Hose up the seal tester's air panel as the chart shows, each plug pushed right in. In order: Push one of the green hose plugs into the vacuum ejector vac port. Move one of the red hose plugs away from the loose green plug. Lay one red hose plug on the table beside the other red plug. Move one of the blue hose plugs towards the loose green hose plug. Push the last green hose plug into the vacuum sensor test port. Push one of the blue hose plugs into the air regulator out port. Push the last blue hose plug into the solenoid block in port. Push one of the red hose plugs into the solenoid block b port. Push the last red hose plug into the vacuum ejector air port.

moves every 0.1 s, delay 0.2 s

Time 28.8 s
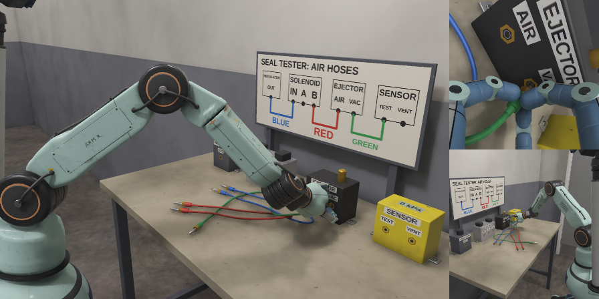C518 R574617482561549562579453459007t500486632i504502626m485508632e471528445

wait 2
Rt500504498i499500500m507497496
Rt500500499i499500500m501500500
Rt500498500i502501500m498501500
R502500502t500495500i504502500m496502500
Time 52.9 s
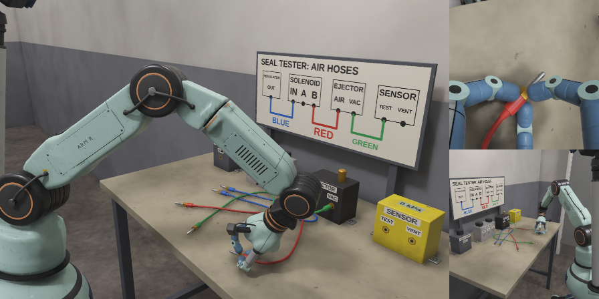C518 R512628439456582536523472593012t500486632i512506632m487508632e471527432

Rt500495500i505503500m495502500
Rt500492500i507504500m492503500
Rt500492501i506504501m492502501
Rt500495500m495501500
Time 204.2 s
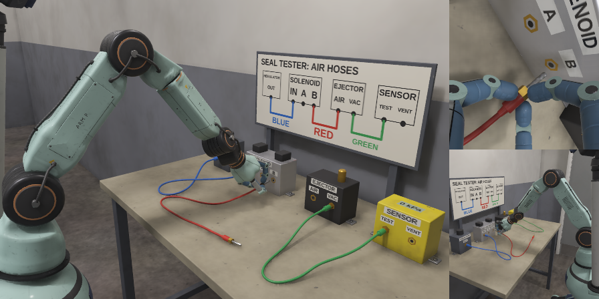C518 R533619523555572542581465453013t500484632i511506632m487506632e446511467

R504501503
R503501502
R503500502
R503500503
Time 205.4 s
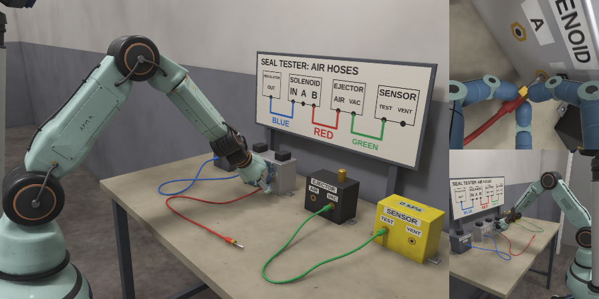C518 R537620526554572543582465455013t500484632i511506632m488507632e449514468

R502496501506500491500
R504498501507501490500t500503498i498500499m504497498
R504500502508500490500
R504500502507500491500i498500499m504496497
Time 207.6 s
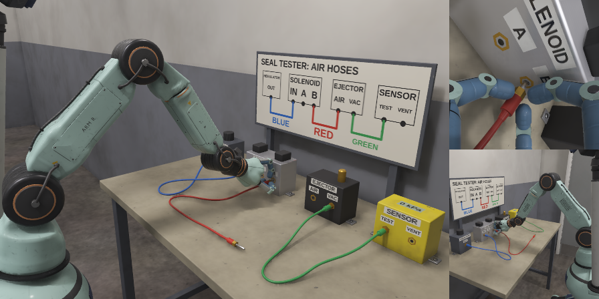C518 R540617528568551554574456449018t500480632i511507629m483509632e451516469

R489502493499501503500
R490502493
R491503494499500502500
R495502496
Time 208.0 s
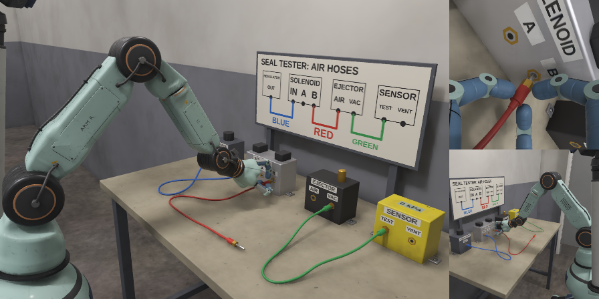C518 R536618525567553552574457448022t500480633i516509632m484510632e450515468

hold
R500500500
Rt500506500i496498500m504498500
hold
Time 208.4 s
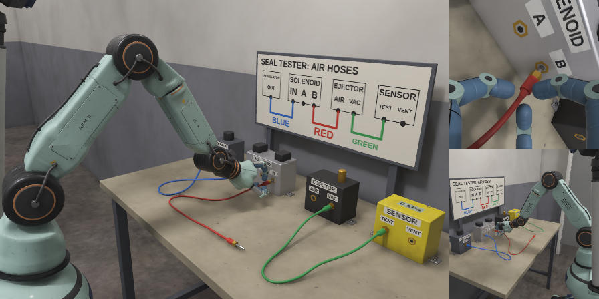C518 R534619523566554552575458448022t500480633i516509632m484510632e449514468

Rt500505500i496498500m504498500
Rt500505500i496497500m504497500
Rt500504500i496497500m504497500
Rt500505500i498499500m504497500
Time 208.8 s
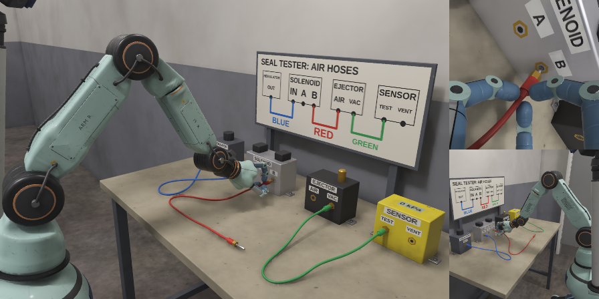C518 R534619524566555552575458448012t500486633i512507632m487508632e449514468

Rt500505499i501500500m504498500
Rt500500499m505497499
R502500501m505497499
R504500503t500504497i496497497m504498497
R506500505t500507496i494497496m506498495
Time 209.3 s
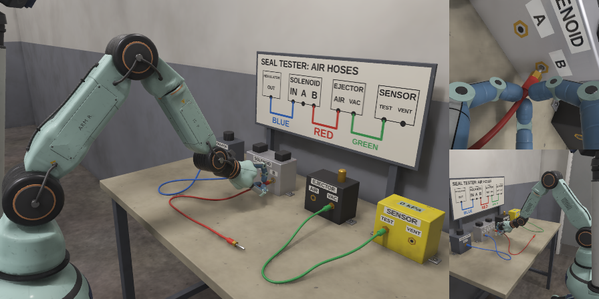C518 R533619523566555552575458448008t500489634i512507633m490506634e449513468

R507500506
R508501506m505497497
R509501507t500505498
R511501508
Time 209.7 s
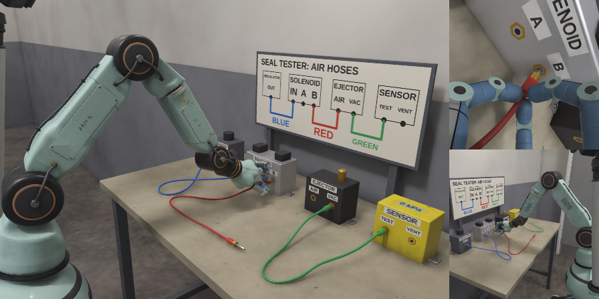C518 R535618524566555552575458448007t500489633i511506632m491505632e449514468

R511502509
R510501508
hold
hold
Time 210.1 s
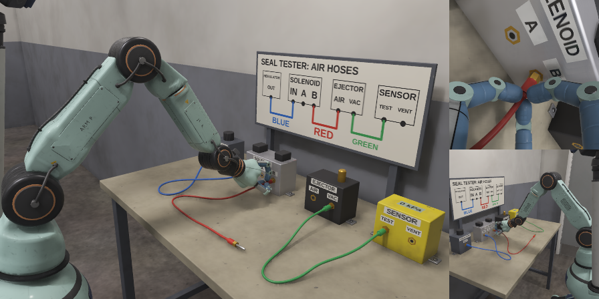C518 R537618526566555552575458449006t500489632i510506631m490505632e450515469

R503501502
R499501499
R498502498500501500500
R499502498
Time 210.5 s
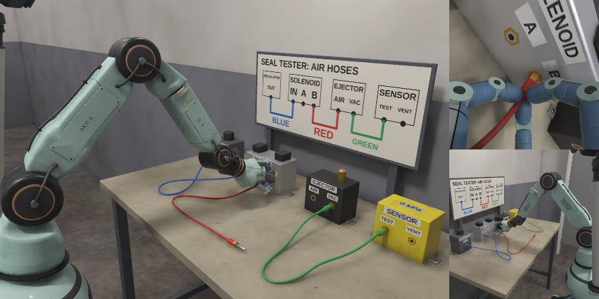C518 R537618526566555552575458449007t500489632i510506631m490505632e450515469

R499501499
hold
hold
Ri499499500
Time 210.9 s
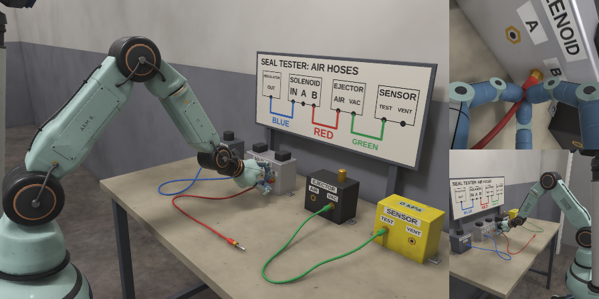C518 R536618526567554551574458448006t500490633i509506631m490505633e450515469

Rt500501498i502501501m502499498
Rt500493500i508504502m495503499
Rt500489500i511506503m491505500
Rt500489500i510505502m491505500
hold
Rt500498499
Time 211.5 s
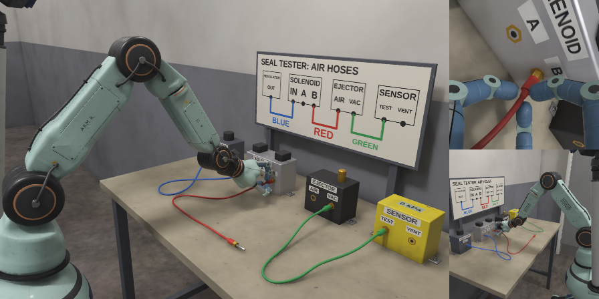C518 R536619526566555551574458448019t500482633i515509632m485509632e450515469

Ri501501500
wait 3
R497499498
R493496495
R488493491
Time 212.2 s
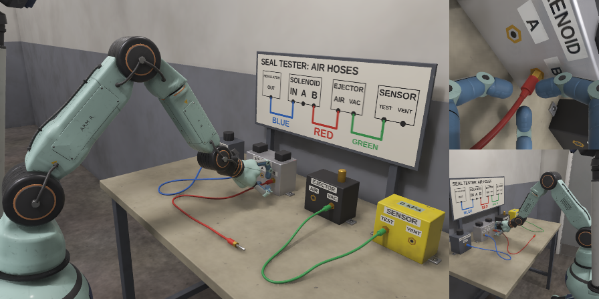C518 R536619526566555551574458448028t500478632i519511633m481511633e450515469

R485490488500501500500t500495500i504502500m497502500
R484488484500504501500
R484487482500507501500t500495500i505503500m496502500
R486486480499512501500t500491504i509505503m491505503
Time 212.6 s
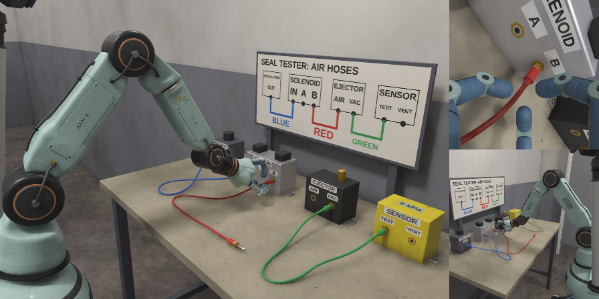C518 R532616522567554551574458447030t500477632i520511633m480512633e446511466

R489485479499515501500t500496501i504503500m496502500
R489485478499517501500t500494505i512507512m487507512
R489486477499518501500t500494505i507504507m493504507
R489490476499518501500t500487511i511506510m489506510
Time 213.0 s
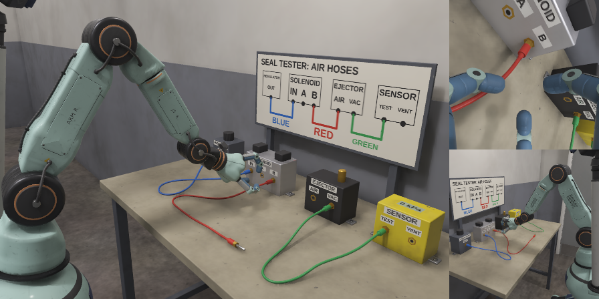C518 R526610513573556539565459436047t500468635i527516634m473516634e437504463

R489493475499518501500
R489497473499518501500
R488499473499518500500m499501501
R488500473499519500500t500499500
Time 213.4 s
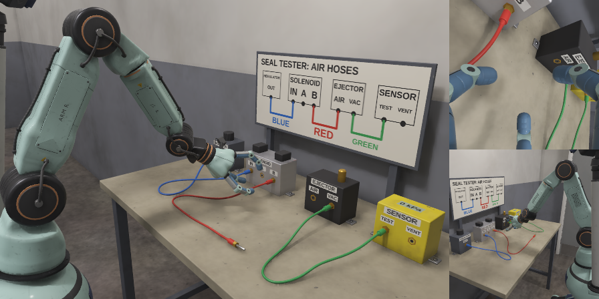C518 R521605501580557518547460421072t500457645i539522645m461522645e429500460

R488500474500519500500
R488501474500518500500
R488501473499518500500
R489501473499518501500
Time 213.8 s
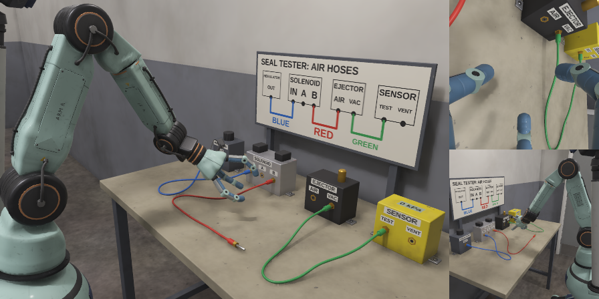C518 R515605489582557496524460412076t500455646i540523646m460523646e426498459

R490501474500518501500
R490503476501517503500
R490506476502517505500
R492507477503517506500
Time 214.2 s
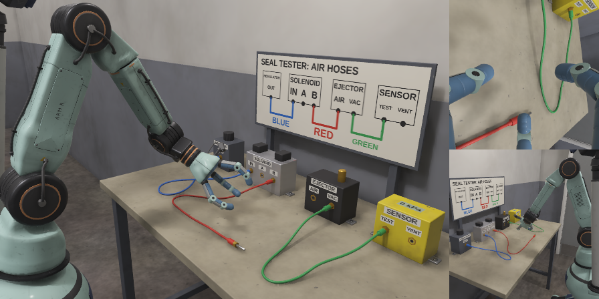C518 R511605478578558478504460409076t500455646i540523646m460523646e425498459

R492508478504516507500
R492510480504516507500
R493511482504516507500
R496513487504515506500
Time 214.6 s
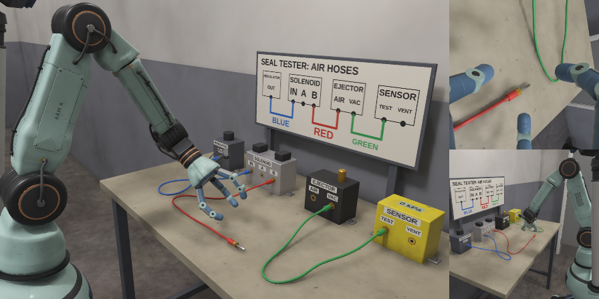C518 R506608466564566461482464409076t500455646i540523646m460523646e425498458

R498515493503514504500
R499512497501511502500
R500509499501508501500
hold
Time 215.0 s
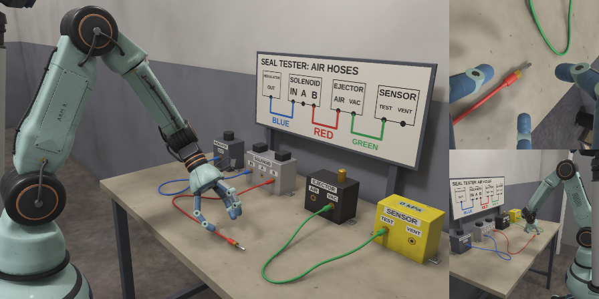C518 R503614460549573453466466412076t500455646i540523646m460523646e430500460

hold
hold
hold
R501502498500500501500t500505496i495497496m505497496
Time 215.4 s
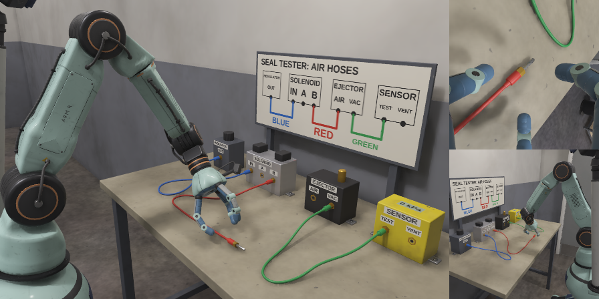C518 R503617460544574449458467415076t500455646i540523646m460523646e432501461

R503505496501500502500t500511492i490494489m510494488
R506508494503501502500t500513487i488493487m511493487
R507511493504501503500t500512490i490494490m510494490
R508513491504500504500i491495495m510495496
R508513491504500504500i491495499m509495499
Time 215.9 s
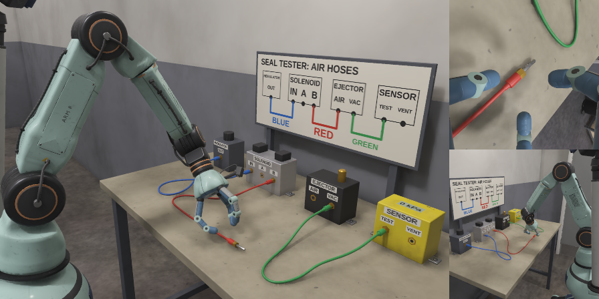C518 R504619458542576451458468415053t500465638i530517637m470517637e434502461

R506513493504500503500t500502500i495498500m505498500
R504512495t500504500i496498500m504498500
R502511496t500506500i497498500
R502511497t500503500i500499500m500499500
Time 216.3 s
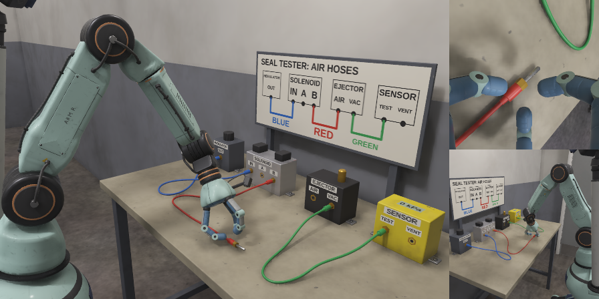C518 R508625455537581455460471413034t500472633i520512633m480512633e438504460

R501509499t500503499i497498498m503498498
R501505500t500502500i499500500m501499500
R500504499t500501500i497498499m503498499
Rt500502500i495497498m505497498
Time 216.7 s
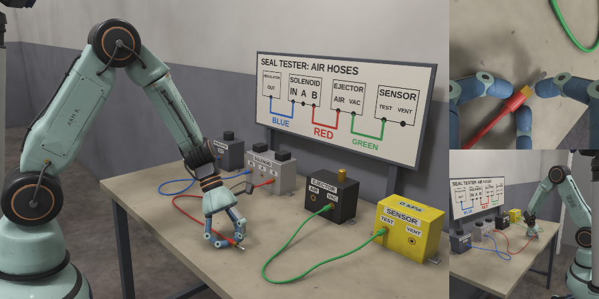C518 R509629454537582456460471413027t500478632i518510632m482510632e441506461

R499504498499500501500t500504498i493496496m507496496
R499503498i493496497m507496497
R499501499t500504499
R500499499
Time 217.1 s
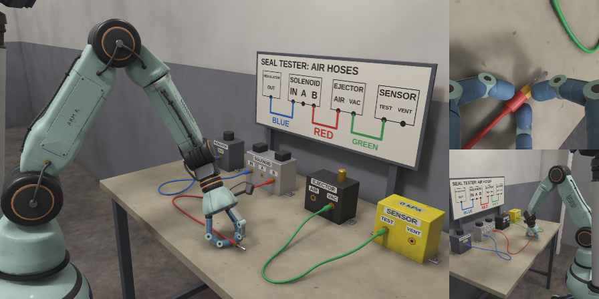C518 R509629454537582457460472413017t500481631i513508630m487507630e441506461

R500494499t500504499i498499500m503497498
R500489500t500504499m503496498
R500485500t500502500i501501502m501497500
R500483500t500503499i501501502m502496499
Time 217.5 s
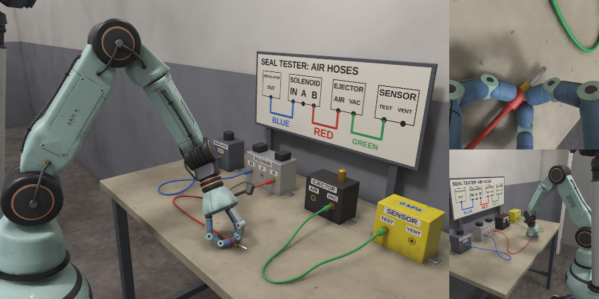C518 R509628453537582456460471413011t500483631i509505629m489508630e441505461

R500485500t500502499i503502502m500497499
R500490500i502501501
R500495500
hold
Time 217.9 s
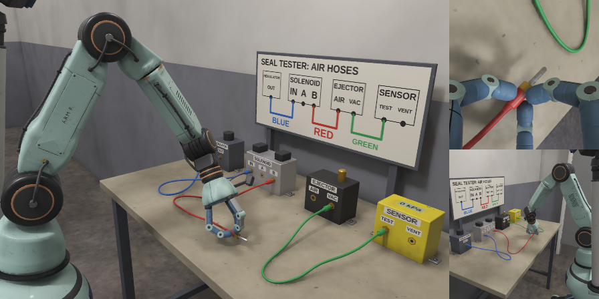C518 R508622453537582456460471413012t500483632i509506630m489507632e436503459

hold
hold
hold
R500496500500498500500i499500500m503497498
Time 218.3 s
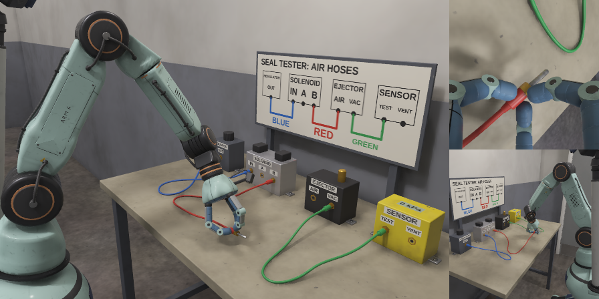C518 R508620453537582456460471413013t500483632i511506631m488507632e436502458

R500492500500494500500
R501488501499490498500t500503498i498499500m504496497
R502486502497487497500
R505485504496486495500t500504498m504496497
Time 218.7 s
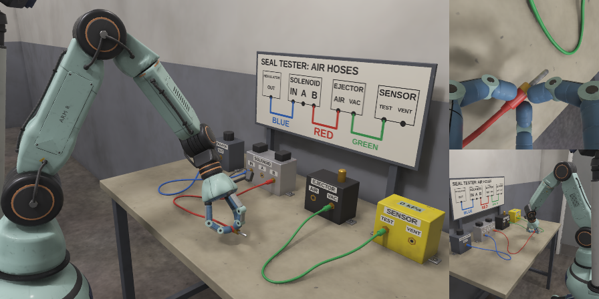C518 R509619453539582457464471411013t500483632i510506631m488507632e434501457

R508486505495486492500m505495496
R510488507495486491500t500505497i498499499m506495495
R510489508495486490500
R510489508494487490500
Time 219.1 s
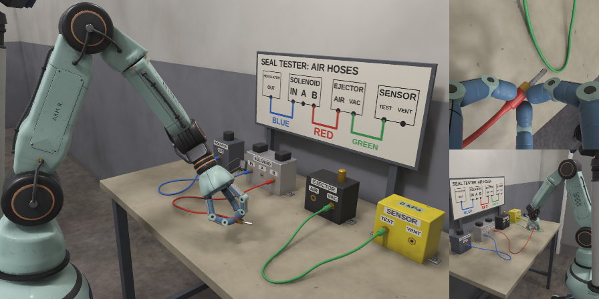C518 R511613455551577462478468408012t500483632i509506631m488507632e428498455

R511489508494487490500i499500500m505494496
R513491510496485491500
R514493510497484493500
R516495511498484496500t500507496i499500500m505493494
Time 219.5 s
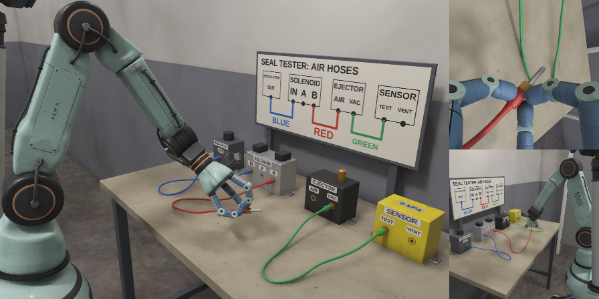C518 R516607459571563469494462408010t500483632i508505630m489508631e427497455

R519498512499483498500i498499500m506492494
R520499513500482499500t500508495m506491493
R520500513500482500500
R519500512500482500500
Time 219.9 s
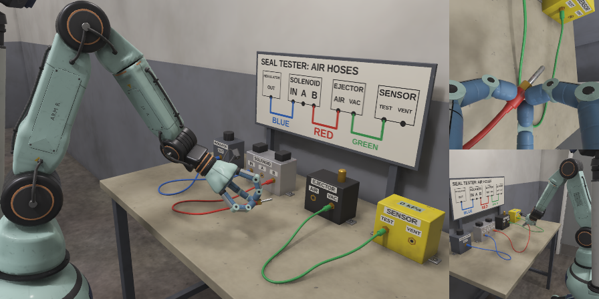C518 R524605464581557486514459410010t500483632i508505630m490508631e428498454

R520500512501482500500
R520501513501482501500
R519502512500482501500
R517505511499482503500
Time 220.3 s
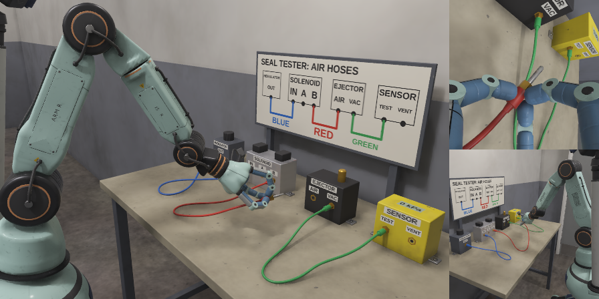C518 R533605471582557508537459417010t500483632i508505631m490508631e432499453

R517509511498483505500i499500500m506490493
R516512510497483506500
R515513509497483507500
R514513509497484507500
